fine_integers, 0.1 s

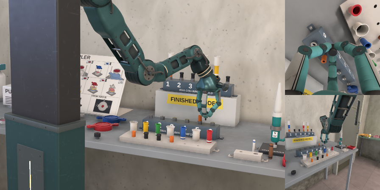R 588 -140 111, -1 0 -100, -71 70 1, 10, tips 0 -11 152, 11 6 152, -13 8 152. Base. Camera -1019 -1038 551, 78 59 -20, 61 -79 3
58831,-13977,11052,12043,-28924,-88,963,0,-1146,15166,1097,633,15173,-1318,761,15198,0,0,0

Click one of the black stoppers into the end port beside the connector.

62627,-14087,10642,12078,-28992,-17,0,0,268,14365,-898,-564,13777,779,-437,13801,-3,0,-2
